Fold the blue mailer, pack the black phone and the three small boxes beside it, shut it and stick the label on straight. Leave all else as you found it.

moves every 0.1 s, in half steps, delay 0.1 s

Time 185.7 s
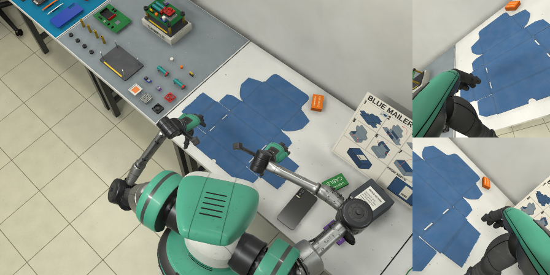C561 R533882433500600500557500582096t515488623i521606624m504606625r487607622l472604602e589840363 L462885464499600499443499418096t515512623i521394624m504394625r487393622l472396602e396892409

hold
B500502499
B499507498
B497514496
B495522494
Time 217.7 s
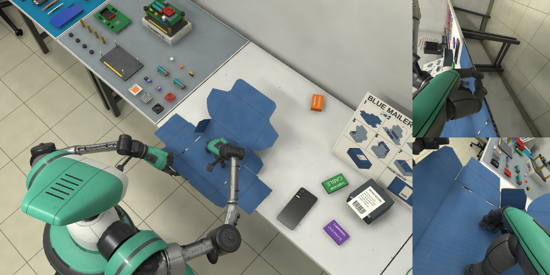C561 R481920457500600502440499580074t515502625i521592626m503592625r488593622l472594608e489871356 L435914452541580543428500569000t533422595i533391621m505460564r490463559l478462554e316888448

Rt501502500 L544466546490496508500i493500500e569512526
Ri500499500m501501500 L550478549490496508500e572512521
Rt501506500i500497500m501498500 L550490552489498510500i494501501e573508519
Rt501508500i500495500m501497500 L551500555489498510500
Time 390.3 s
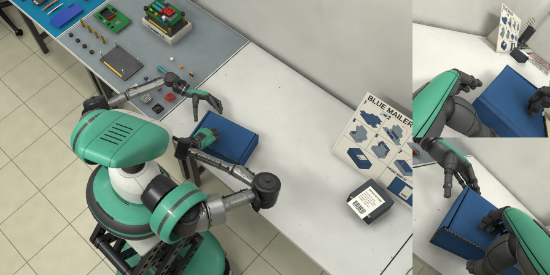C561 R471904465509599512558485580061t515510625i521585625m504586625r487585622l472587609e524857394 L474910502528542414405500469094t515508624i521401626m504398625r488398622l472400604e364882497

R507490488501500498500 L482474529
R519476477506500494500m500495501 L466452555t500498500m500502500r500502500l499500500
R527462472511500493500m500498501 L457442558508500498500t500497501i500496499m500501500
R531460472510498492500m500501500 L459448540517502499500t500490502i500499500m500502500r500504500l500502501e468458518
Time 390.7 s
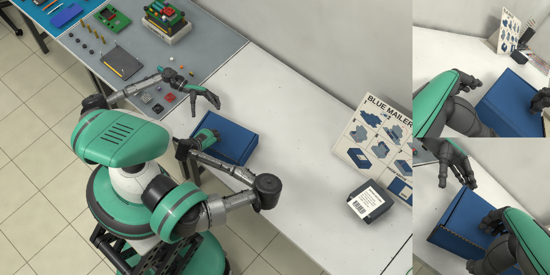C561 R473902463510599513558483580058t515510625i521584625m504582625r487585622l472587609e526856391 L470905507528542414405500469093t515508624i521401626m504398625r488398622l472400605e362880498

R547468484505490496500m500502500 L462462516529504499500t500496500i500500499m500504500r500504500l500502501
R567478494497482501500m500502500 L462472500536504499500i500504500m500505500r500504500l500503502
R585482489492474505500e525452379 L464478490540504496500t500501499i500502499m500505500r500504500l500503501
R590480476490470505500m500501500e516446364 L465476488540504496500t500498499i500505499m500505500r500505500l500504502
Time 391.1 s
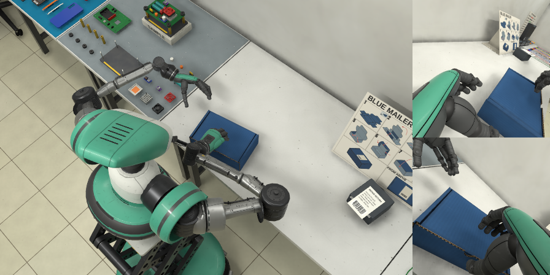C561 R482895460512598518552479583059t515510625i521584625m504583625r488585622l472587609e531851378 L462898512527557422405506471084t515502625i521402626m504403625r488403622l472403606e354872501

R588478460490466505500 L463476487540504496500t500496500i500503500m500505500l500502501
R584476455490466505500 L463476487540504496500t500496500i500506500m500505500r500505500l500505502
R585478458490468505500 L463478487540504496500t500495500i500505500m500505500r500505500l500503501
R580480469491470506500 L465480488540504496500t500493500i500507500m500505500r500505500l500504501
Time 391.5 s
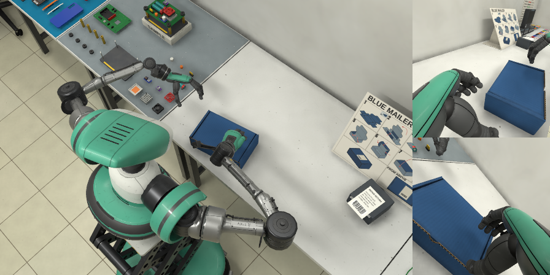C561 R499892454506599512533487594059t515510625i521584625m504584626r488585622l472587609e532841351 L455894511527576441404516476077t515499625i521407626m504408625r488408622l472407608e343861500

R554488484495480504500 L465480488540504496500t500496500m500505500r500505500l500505501
L467480485540506496500t500494500i500505500m500505500r500505500l500506500e472332492
L466480483540506499500i500505500m500505500r500505500l500506500
L464482490539502498500m500505500r500505500l500504500
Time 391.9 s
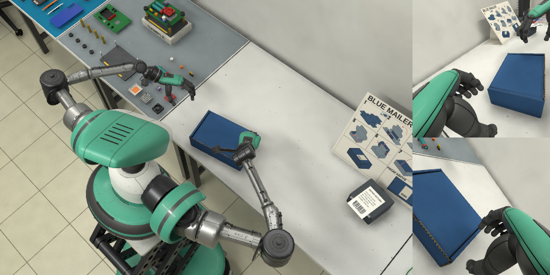C561 R510889450502600509519491598059t515510625i521584625m504584625r488585622l472587609e529839340 L448890508527589463404523485064t515493625i521414625m504415625r488414622l473414609e334836498

L475488494524500499500t500496500i500505500m500505500r500504500
Lt500496500m500503500
Lt500496500i500502500
Lt500488499i500506499m500503499
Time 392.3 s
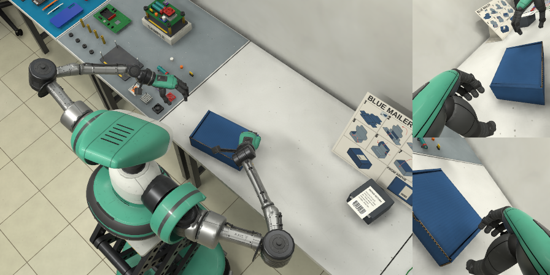C561 R510889450502600509519491598059t515510625i521584625m504584625r488585622l472587609e529839340 L443887508528594480404526490053t515488625i521420625m504420625r488419622l473418609e332819494

Lt500499500i500501500m500501500
Lm500499500
Lm500499500
R498498499 L499498497m500499500
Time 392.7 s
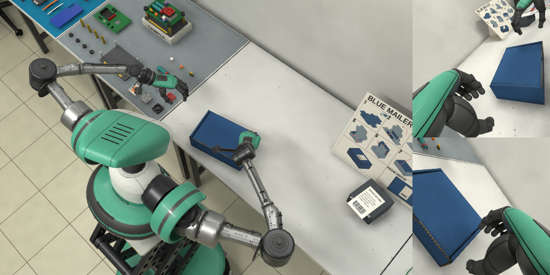C561 R510889450502600509519491598059t515510625i521584625m504584625r488585622l472587609e529839340 L443888508528594480404526490047t515483624i521422625m504421625r488420622l473418609e332819494

R498498499
hold
hold
B498498499
B491492499
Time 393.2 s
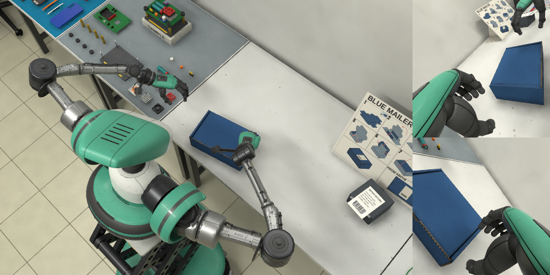C561 R510889450502600509519491598059t515510625i521584625m504584625r488585622l472587609e529839340 L443887508528594480404526490050t515485624i521421625m504421625r488420622l473418609e332819494

B481484500
B471477501
B464471500
B461468500
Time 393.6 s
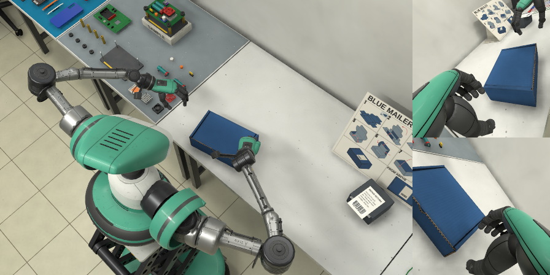C561 R510889442502600508520492598059t515510625i521584625m504584625r488585622l472587609e529839331 L443888500527594479404526490050t515485624i521421625m504421625r488420622l473418609e332819485

B461468500
B465471500
B471476500
B480483500
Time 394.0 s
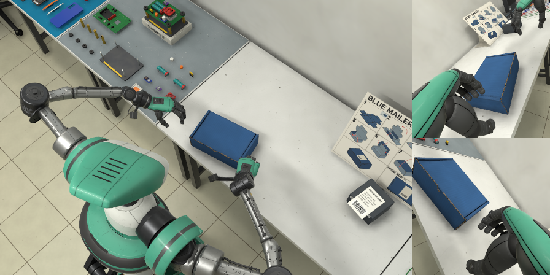C561 R508889421502600509520491598059t515510625i521584625m504584625r488585622l472587609e527839312 L441887479528594480404526490050t515485624i521421625m504421625r488420622l473418609e330819466

L500502504 B489492500
hold
hold
hold
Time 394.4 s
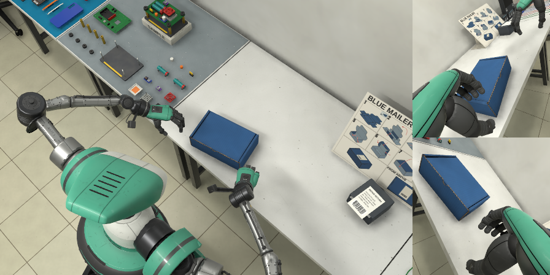C561 R507889414502600509520491598059t515510625i521584625m504584626r488585622l472587609e526839305 L440887472528594480404526490050t515485624i521421625m504421625r488420622l473418609e329818459

hold
hold
R539504491519508493500t500504500i500494501m500495500r500495500l500495500
R578510484536516484500t500510500i500489501m500489500r500489500l500490500
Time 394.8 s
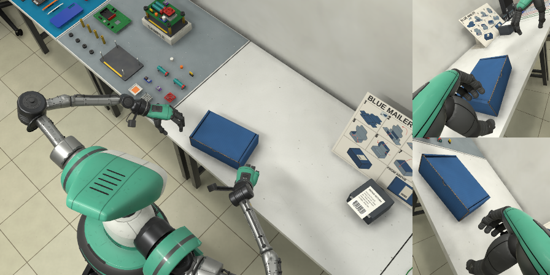C561 R507889414502600509520491598059t515510625i521584625m504584625r488585622l472587609e526839305 L440887472527594480404526490050t515485624i521421625m504421625r488420622l473418609e329819459

R599514476545520481500t500511500i500488500m500488500r500488500l500489500
R597512475545520481500t500511500i500494500m500493500r500490500l500490500
R588512479541518483500t500504500i500495500m500494500l500496500
R579510483538516484500t500503500i500497500l500497500
